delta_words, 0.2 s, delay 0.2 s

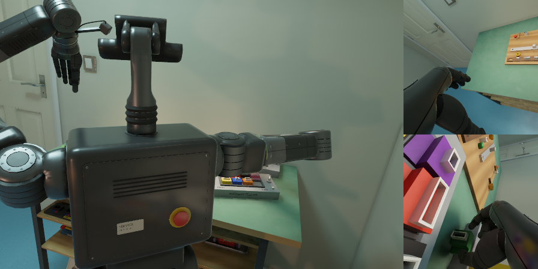R 179 561 1167, 13 81 57, -98 0 22, 25, tips 15 19 124, 15 75 125, 6 43 74, -10 40 66, -22 39 59. L -371 171 822, 0 100 0, 40 0 -92, 96, tips 15 12 123, 21 -106 124, 4 -106 125, -13 -107 122, -28 -104 102. Base. Camera 598, 3 34 94, 100 -9 0

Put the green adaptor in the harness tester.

R left 1 down 13 tipaway 0 close 5t500506500i500495500m500500500r500500500l500500500 L right 0 B500500500
